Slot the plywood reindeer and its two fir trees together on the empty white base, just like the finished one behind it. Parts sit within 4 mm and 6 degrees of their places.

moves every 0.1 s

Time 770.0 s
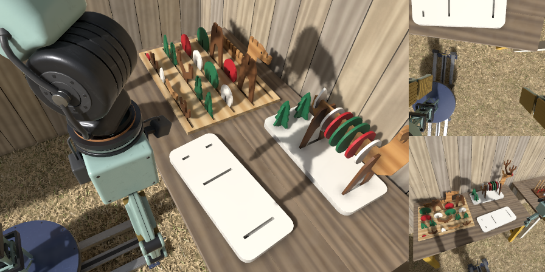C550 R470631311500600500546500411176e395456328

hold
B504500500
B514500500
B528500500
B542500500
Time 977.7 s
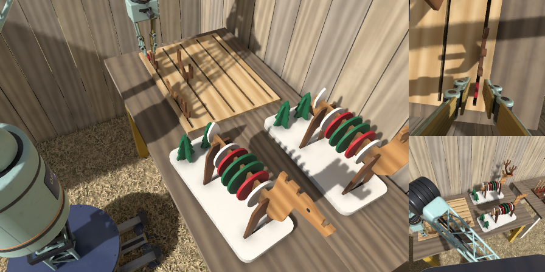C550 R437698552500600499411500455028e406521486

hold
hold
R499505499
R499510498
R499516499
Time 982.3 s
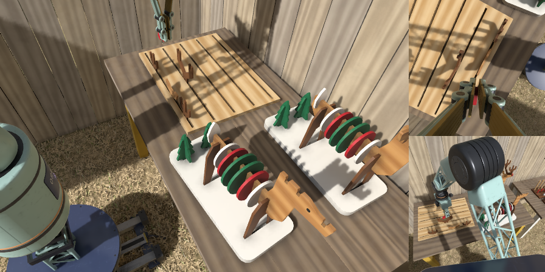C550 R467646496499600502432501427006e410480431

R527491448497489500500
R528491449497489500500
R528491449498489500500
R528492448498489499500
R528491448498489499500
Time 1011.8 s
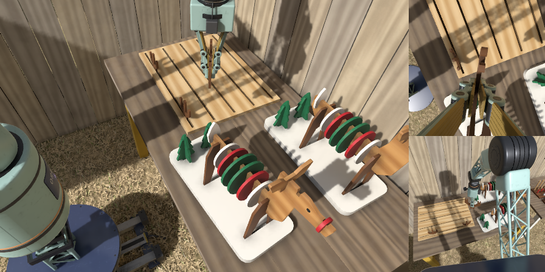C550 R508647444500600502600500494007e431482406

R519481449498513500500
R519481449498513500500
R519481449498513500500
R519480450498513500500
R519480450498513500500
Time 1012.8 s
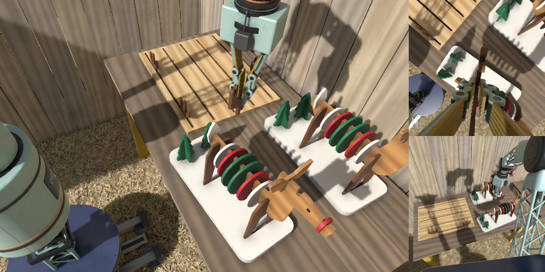C550 R527627392499600502586502449007e431477378

R519481449498513500500
R519481449498512500500
R519481450499512500500
R519481450499511500500
R520481449498511500500
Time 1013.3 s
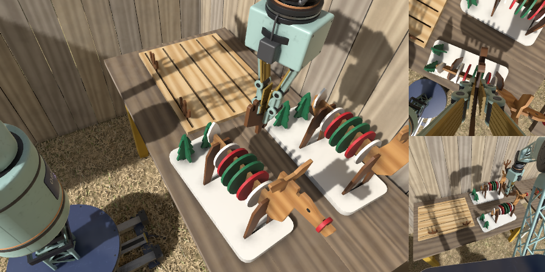C550 R537616365499600502573503431007e433478366

R520482449498511500500
R519483449498511499500
R519485449498510499500
R518489451498509499500
R518498456499507500500
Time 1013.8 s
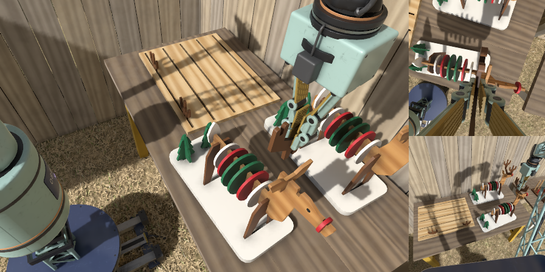C550 R547607339499600502559502419007e439482354

R514506462499505500500
R511515473
R507520484498501499500
R503518493
R501514497
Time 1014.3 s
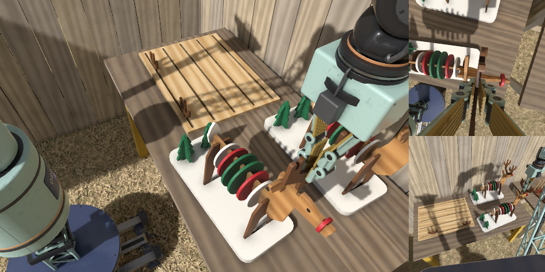C550 R552614326499600501554502416007e446487348

R500507500
hold
hold
hold
R500503500
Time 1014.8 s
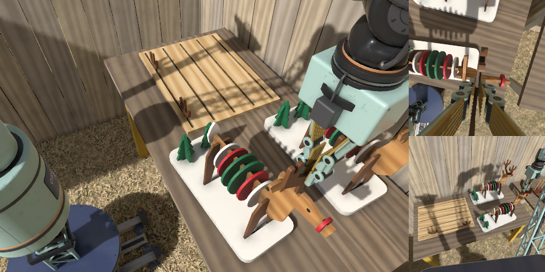C550 R552616326499600501555501416007e446487348

R500506500
R500509500
R500511500
R500514500
R501516500
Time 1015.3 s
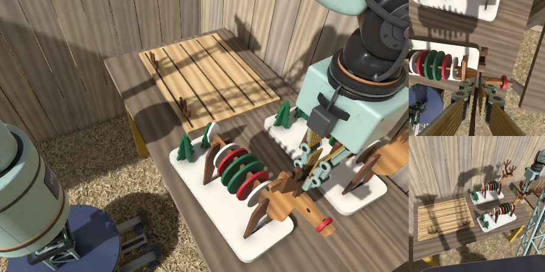C550 R552620326499600501555501416007e447489347

R500516500
R500514500
R500510500
R500506500
R500503500
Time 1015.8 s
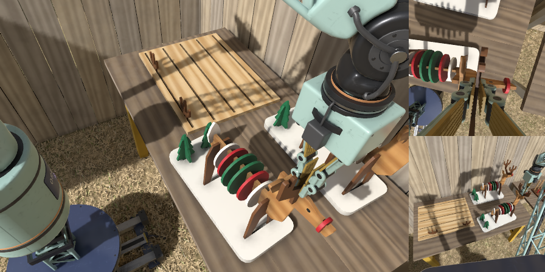C550 R553627326499600501555501416007e450490347

hold
hold
hold
R500501500500500500513
hold
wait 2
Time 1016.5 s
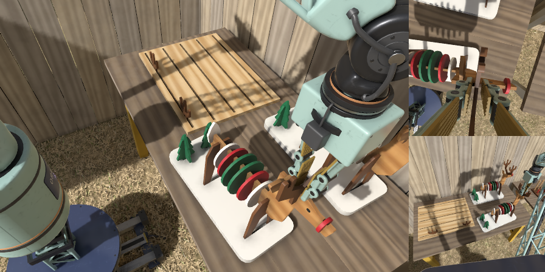C550 R553628326499600501555501416020e450490347

hold
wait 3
R500493500
R500486500
R500479500
R500478500
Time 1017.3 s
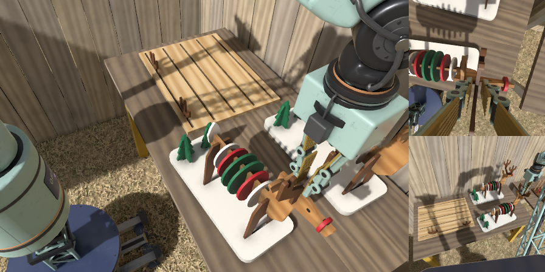C550 R552623326500600501555501416020e448489347

R499475502
R497474505
R494476512500502500500
R490482520500504500500
R485492530500508501500
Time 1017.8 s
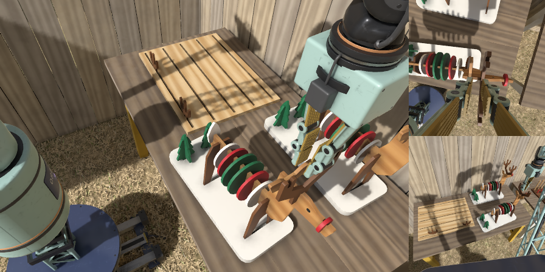C550 R550611331500600501552501415020e442484351

R482499537500511501500
R479509543500514501500
R477514545500516501500
R476519546501517501500
R477521545501517500503
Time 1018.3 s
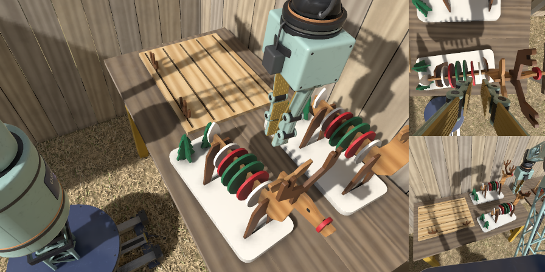C550 R539615353500600499528500404020e434478361

R477522545501517500500
R478522546501518501504
R478522544501518501500
R477522544502519501500
R477522544502519500500
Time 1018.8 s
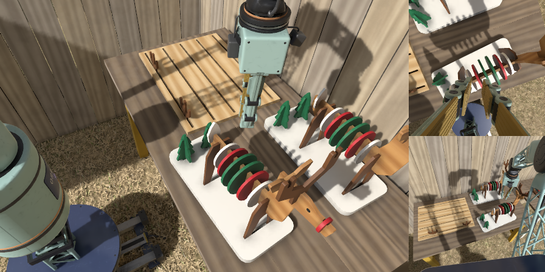C550 R526627376500600499495499400024e429476372

R479522543501518500505
R478521543501518501500
R478521543502519501500
R478522543502519501500
R478522544502518500500
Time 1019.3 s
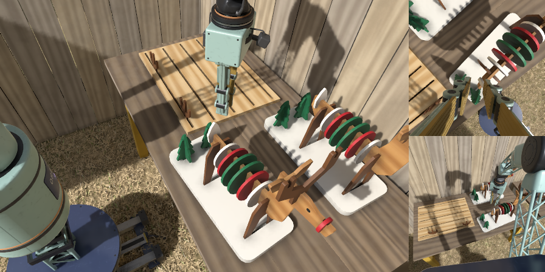C550 R515639399500600499462499408029e428476383

R478522544501518500500
R477522544501519500500
R478522545502518501500
R477522544502518501500
R478522544502518500500
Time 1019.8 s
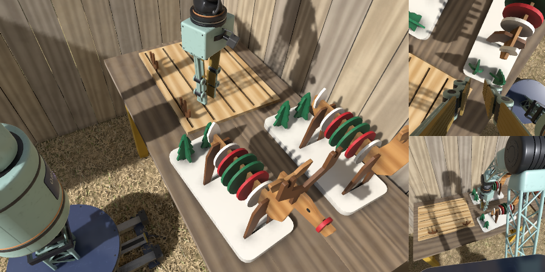C550 R502651422500600498433499426029e429478396

R478523545502517500500
R478524545502516501500
R478525544502515501500
R479528542502514500500
R480530539502512500500
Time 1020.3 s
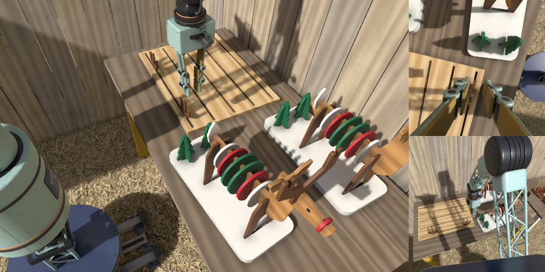C550 R491664445500600498414499449029e430483412

R483533534502508500500
R487534528
R491531518502501501500
R495527510
R499520504
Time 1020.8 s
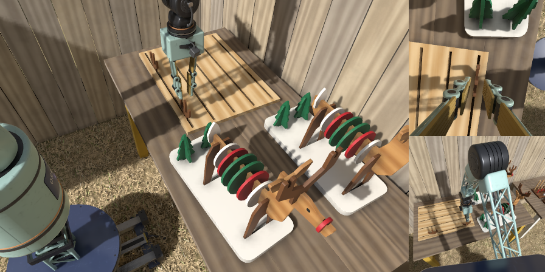C550 R484680457500600499410499456029e437493426

R499513502
R500506500
R500502500
hold
hold
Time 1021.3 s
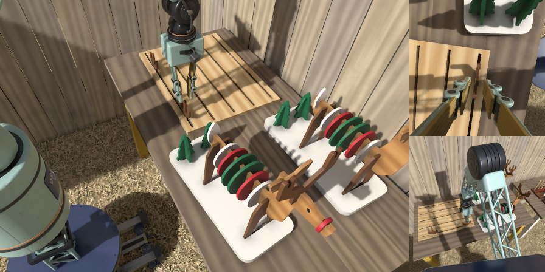C550 R484684458500600500411500455029e439495427

R500507500
R500514500
R501523500
R500526500
R500523500
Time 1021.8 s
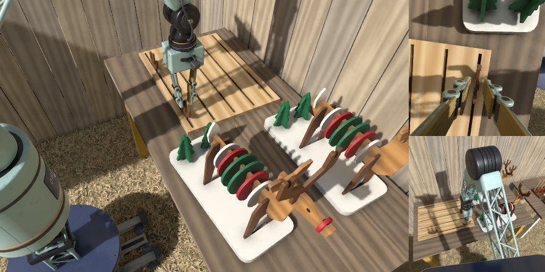C550 R484692458499600500411499455029e444500430

R500516500
R500507500
hold
hold
R500500500500500500471
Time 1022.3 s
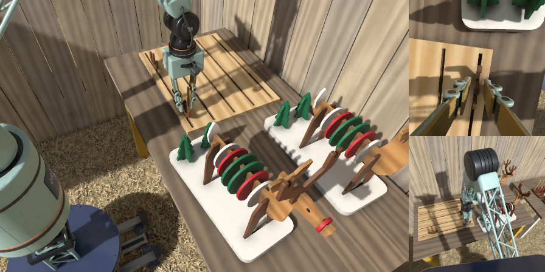C550 R484696458500600500411500455029e446503432

hold
hold
hold
hold
hold
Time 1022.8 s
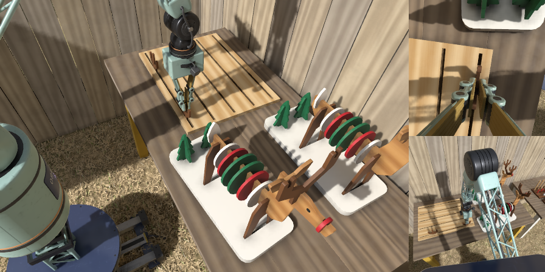C550 R484697458499600500411499455007e447503432

R500499500
R500495500
R500490500
R500486500
R500485500
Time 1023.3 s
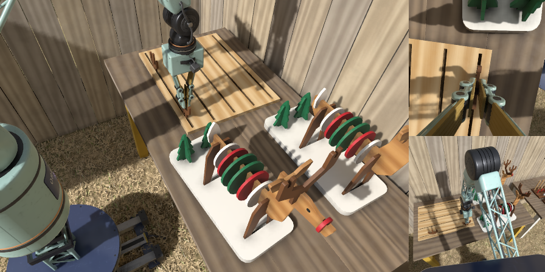C550 R484692458500600500411500455007e444501431

R500487500
R500491500500500500500
hold
R500499500
hold
hold
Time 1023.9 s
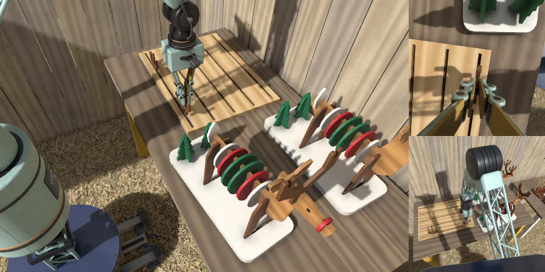C550 R484689458500600500411500455007e442498429

R501492500
R501483499
R503472495
R506467490
R511461482
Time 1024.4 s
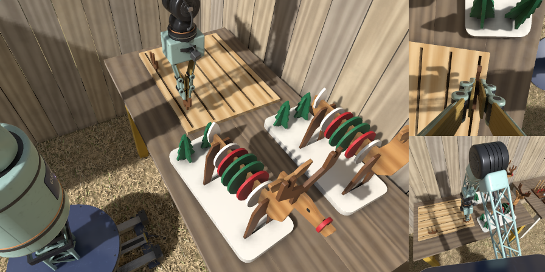C550 R485681456500600500411500455007e436491423

R515459476
R519459470500499501500
R522461466
R524464463499499500500
R525466461
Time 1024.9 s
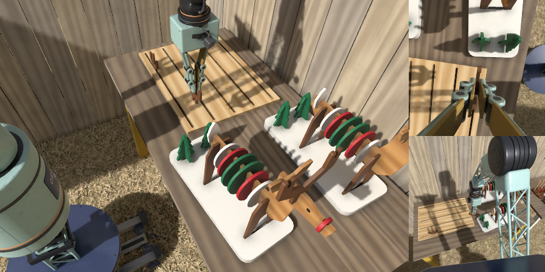C550 R495658440499600502411500454007e430481406

R526468460498499500500
R526469460498499500500
R526469460
R526469459498499499500
R527469459
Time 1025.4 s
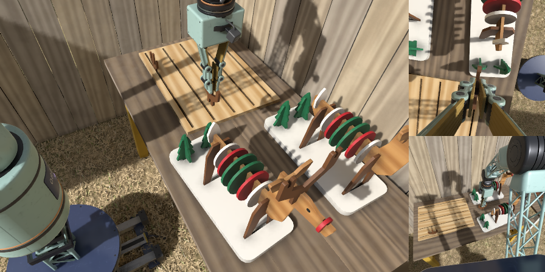C550 R508642422499600502412500453007e427476392

R526469459499499499500
R526469460499499500500
R527470460498499500500
R527470460498499500500
R526470459498499499500
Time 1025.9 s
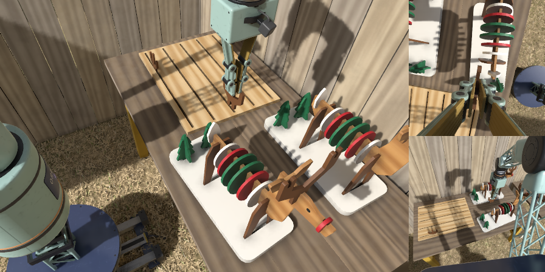C550 R523624399499600502413500451007e426475380

R526469459499498499500
R527469460
R527470460
R527470460498499499500
R526470459
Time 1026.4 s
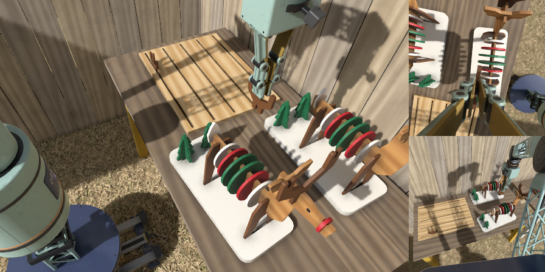C550 R537607378500600502414501449007e429475371

R526470459
R527470459499499500500
R527470460499498500500
R527470459
R527472459
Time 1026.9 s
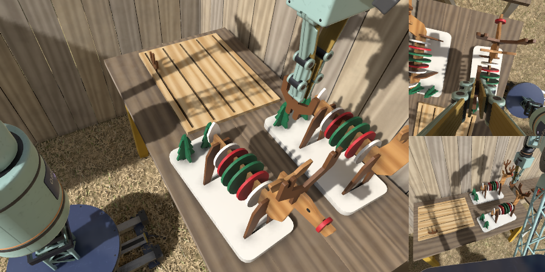C550 R549592359500600502415501447007e436479362

R527475460499499499500
R526480461
R523488465
R520497470
R515509478
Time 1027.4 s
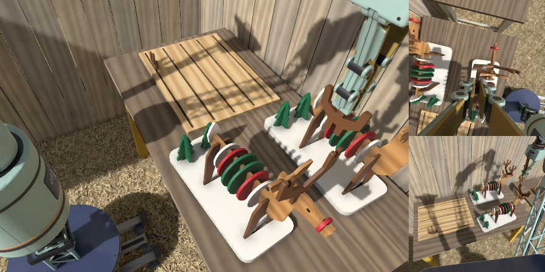C550 R562581340500600502416501446007e446487354

R510517486
R505518493
R502513498
R500507500
R500503500
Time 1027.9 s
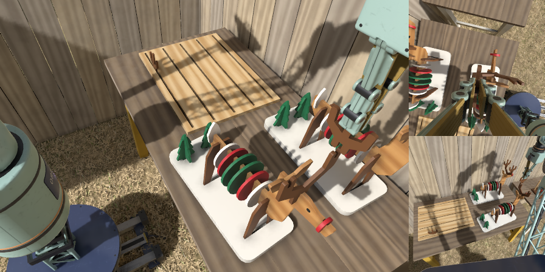C550 R565588334501600501416501446007e449489352

hold
hold
hold
R500502500500499501500
R500506500
R501511500
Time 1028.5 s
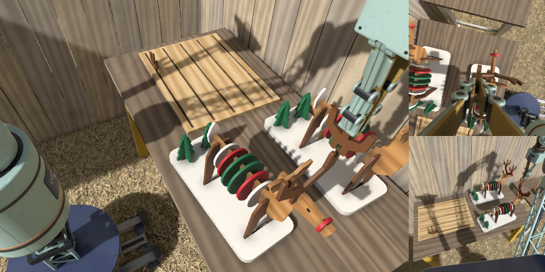C550 R565589334500600501416500445007e450490352

R500515500
R500517500
R500516500
R500514500
R500510500
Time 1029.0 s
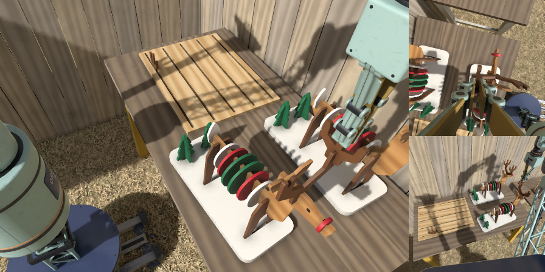C550 R565597334499600501416500445007e451491352

R500507500
hold
hold
R500500500
hold
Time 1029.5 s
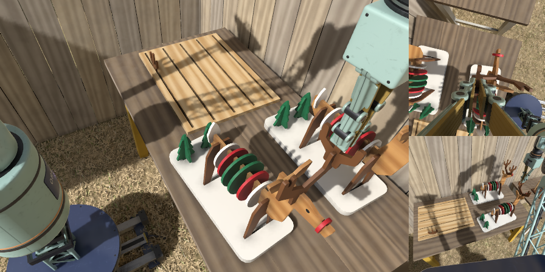C550 R565599334500600501416500445007e451491352

hold
hold
hold
hold
hold
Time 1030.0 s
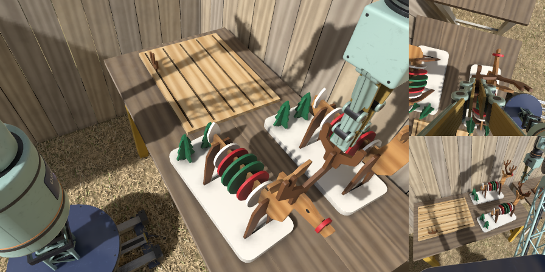C550 R565599334500600501416500445007e451491352

hold
hold
hold
hold
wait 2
R500500500500500500527
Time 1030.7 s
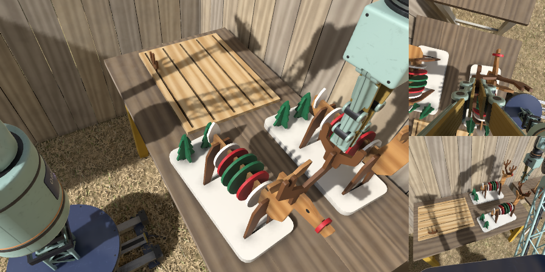C550 R565599334500600501416500445007e451491352

hold
hold
hold
hold
hold
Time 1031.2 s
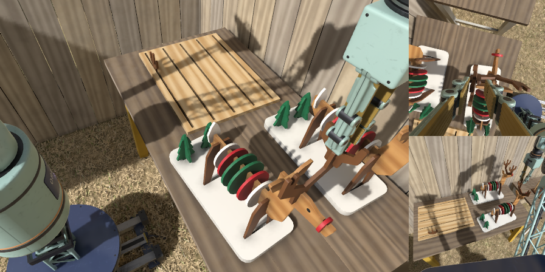C550 R565599334500600501416500445034e451491352

hold
hold
R500492500
R500483500
R500475500
R500473500
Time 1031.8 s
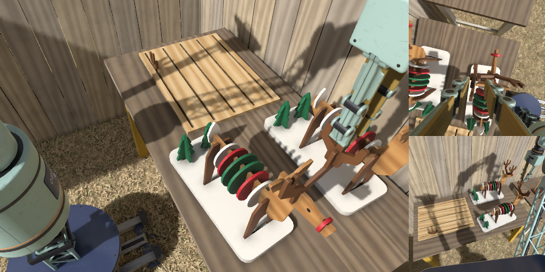C550 R566592334500600501416501445034e450490352

R499472501
R497472505
R493476512
R488482521
R482491531500501501500
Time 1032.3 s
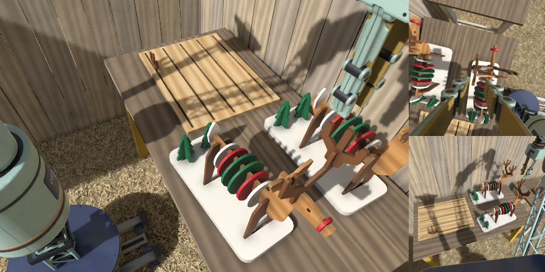C550 R563580339500600501416501445034e446486354

R478499539
R475508544
R473514546
R473518546
R473520546501501501500
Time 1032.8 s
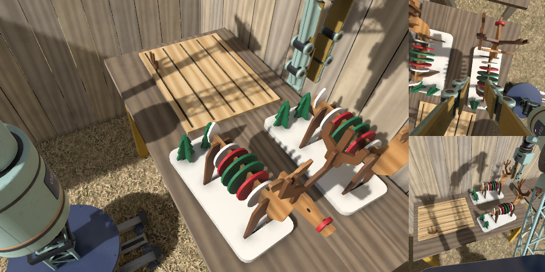C550 R548586364500600500416500446034e433478365

R473520545
R474521545
R474521545501501501500
R474521545
R474521545
